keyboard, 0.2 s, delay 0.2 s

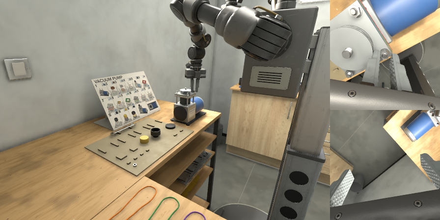R 377 -88 1180, -1 100 0, -91 -1 -41, 110. L 172 252 1048, 0 100 0, 99 0 16, 17. Base. Camera 444, 0 34 94, 100 0 0

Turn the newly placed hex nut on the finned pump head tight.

L> d2 r1 w2 q26 x1
